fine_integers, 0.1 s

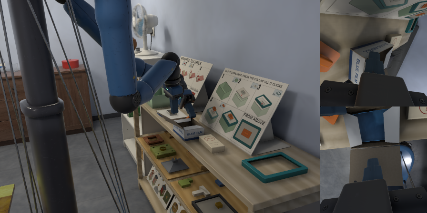R 404 -57 130, 14 10 -98, -20 -97 -13, 0. L 538 -21 65, -20 -77 -61, -15 -59 79, 0. Base. Camera -301 -987 520, 53 79 -30, 82 -57 -4
40397,-5735,12977,-30056,3234,-2009,0,53827,-2061,6530,22136,-2776,-1367,0,0,0,0

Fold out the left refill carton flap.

41027,-5868,12556,-30902,-832,-2095,110,53777,-1994,6062,22228,-2769,-1366,34,0,0,0
